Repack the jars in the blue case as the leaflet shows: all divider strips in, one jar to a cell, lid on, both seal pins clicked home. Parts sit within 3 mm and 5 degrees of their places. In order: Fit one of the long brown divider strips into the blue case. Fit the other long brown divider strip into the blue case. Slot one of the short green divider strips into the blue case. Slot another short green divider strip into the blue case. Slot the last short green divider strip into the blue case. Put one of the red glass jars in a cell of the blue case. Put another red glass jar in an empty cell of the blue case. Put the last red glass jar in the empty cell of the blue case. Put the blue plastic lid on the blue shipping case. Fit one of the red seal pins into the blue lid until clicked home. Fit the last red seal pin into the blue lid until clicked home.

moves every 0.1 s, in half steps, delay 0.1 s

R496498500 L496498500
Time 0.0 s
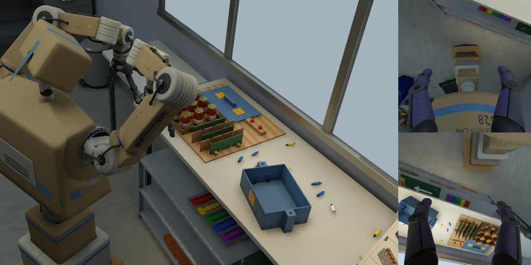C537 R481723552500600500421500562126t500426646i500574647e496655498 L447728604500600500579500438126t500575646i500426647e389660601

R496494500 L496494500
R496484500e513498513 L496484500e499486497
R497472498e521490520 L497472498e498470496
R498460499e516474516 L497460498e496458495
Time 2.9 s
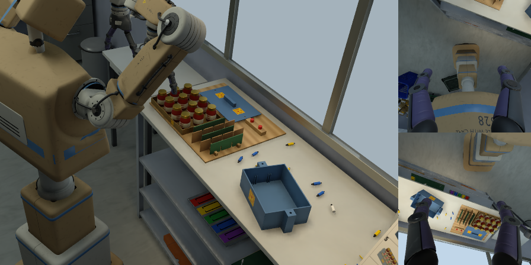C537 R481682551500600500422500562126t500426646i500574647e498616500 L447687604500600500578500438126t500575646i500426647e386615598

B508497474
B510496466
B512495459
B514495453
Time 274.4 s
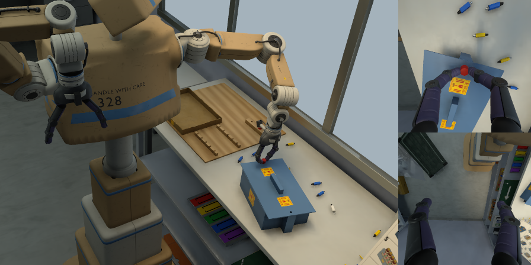C537 R435682482500600500585500553126t500426646i500574647e380615482 L585781584496600507584500554011t500514644i500486646e578681622

L497524505
hold
hold
L497504507
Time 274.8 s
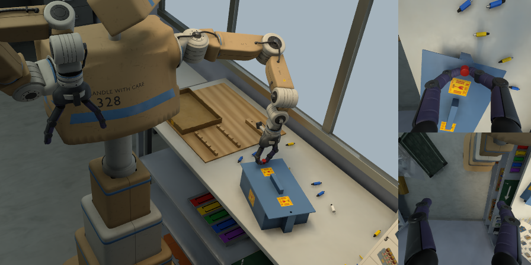C537 R435682481500600500585500553126t500426646i500574647e380615482 L585783583496600507584500554010t500514644i500487644e578682621

L497492507
L497492507
hold
hold
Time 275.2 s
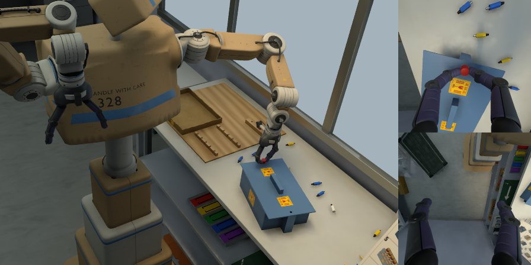C537 R436682482500600500585500553126t500426646i500574647e380615483 L585782584495600507584500554011t500515645i500487645e578681622

hold
Lt500480491i500528486
Lt500493497i500510496
Lt500501500i500499500
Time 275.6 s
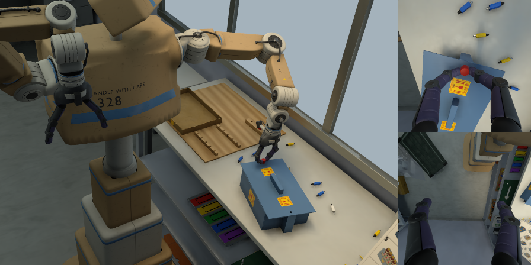C537 R436682482500600500585500553126t500426646i500574647e380615482 L585782584495600507584500554012t500515645i500487645e578681622

Lt500503500i500497500
Lt500503500
hold
L496496501
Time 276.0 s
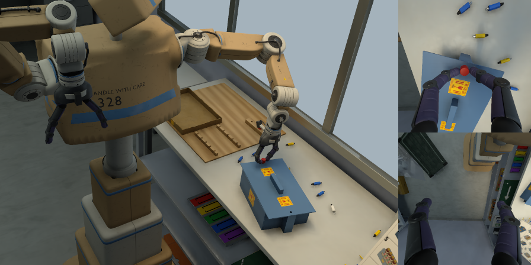C537 R436682482500600500585500553126t500426646i500574647e380615482 L585782584496600507584500554018t500518645i500483645e578681622

L496484501495500497500
L496474501490500494500
L495472503490500494500
L495474503493500495500i500498500
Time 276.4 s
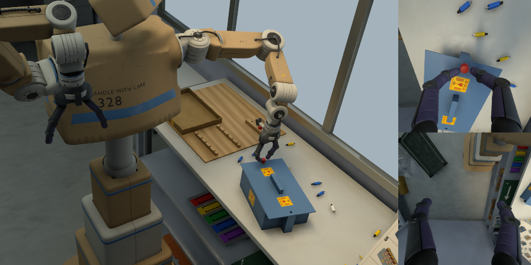C537 R436682482500600500585500553126t500426646i500574647e380615482 L585779584498600503584500554018t500518645i500483645e577680625

L496484501495500497500t500502501i500497501
Li500496501
Lt500502501
Lt500496501i500503501
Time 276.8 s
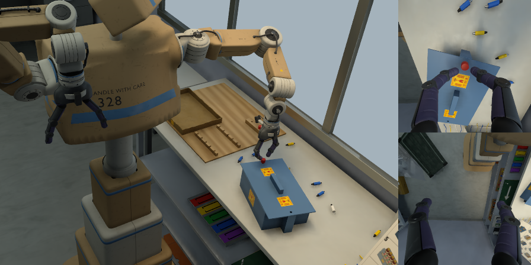C537 R436682482500600500585500553126t500426646i500574647e380615482 L585777584500600500584500554023t500520646i500480646e576678629

hold
Lt500495500
Lt500494500i500505500
Lt500494500i500505500
